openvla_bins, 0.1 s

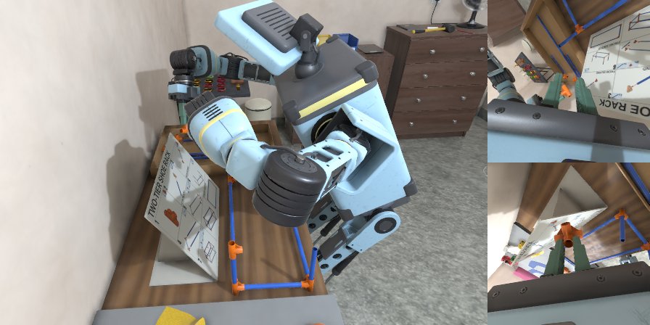R -201 -143 1093, 3 99 10, 56 -10 83, 15. L -89 -75 913, 1 20 98, -68 72 -14, 23. Base. Camera 770, -3 -83 -55

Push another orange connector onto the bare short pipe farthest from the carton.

142 133 120 115 104 129 1 126 134 137 128 128 128 54 128 128 128
